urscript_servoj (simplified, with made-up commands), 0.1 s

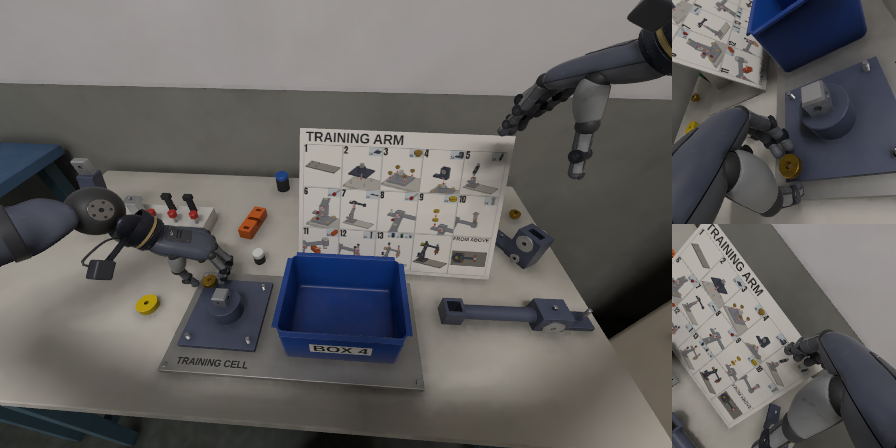R joints 107 63 -69 110 92 -88 29, 490 -260 331, 0 0 -100, 94 34 0, 96, tips 15 -12 123, 21 106 124, 4 106 125, -13 107 122, -28 104 102. L joints 98 73 -112 109 116 -48 -49, 455 275 44, -1 1 -100, -32 95 1, 35, tips 15 -22 124, 24 -72 125, 7 -72 125, -10 -40 66, -21 -39 60. Torso joints 569. Base. Head 2 44. Camera 132 3 524, 72 3 -70, 4 -100 0
right: servoj([1.8682, 1.1057, -1.2130, 1.9154, 1.6065, -1.5392, 0.4983])
right: rq_move(0)
right: set_thumb([0.015, -0.012, 0.123])
right: set_index([0.021, 0.106, 0.124])
right: set_middle([0.004, 0.106, 0.125])
right: set_ring([-0.013, 0.107, 0.122])
right: set_little([-0.028, 0.104, 0.102])
left: servoj([1.7169, 1.2803, -1.9631, 1.9051, 2.0161, -0.8452, -0.8579])
left: rq_move(162)
left: set_thumb([0.015, -0.022, 0.124])
left: set_index([0.024, -0.072, 0.125])
left: set_middle([0.007, -0.072, 0.125])
left: set_ring([-0.010, -0.040, 0.066])
left: set_little([-0.021, -0.039, 0.060])
set_torso([0.569])
set_base([0.000, 0.000, 0.0000])
set_head([0.0365, 0.7733])

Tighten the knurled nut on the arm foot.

right: servoj([1.8686, 1.1066, -1.2125, 1.9146, 1.6069, -1.5400, 0.4966])
left: servoj([1.7585, 1.3458, -2.0190, 2.0420, 1.6946, -0.6996, -0.3391])
left: rq_move(161)
left: set_ring([-0.010, -0.040, 0.065])
set_base([0.000, 0.000, -0.0001])
